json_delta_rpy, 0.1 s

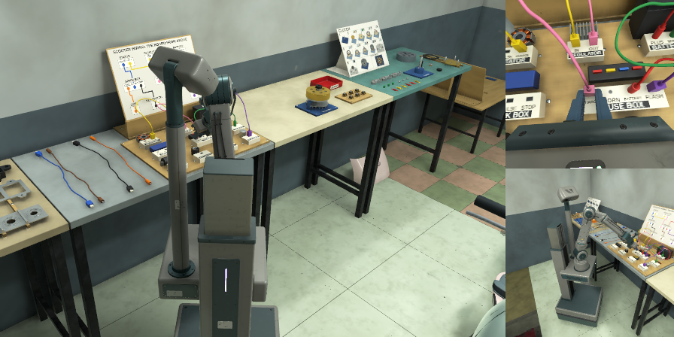R 563 156 906, 49 43 -76, 66 -75 1, 17. Base. Camera -1247 -33 1808, 86 -2 -50, 0 -100 4

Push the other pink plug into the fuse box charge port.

{"arm": {"position": {"x": 0.0, "y": 0.0, "z": -2.6}, "grip": 0.00}}
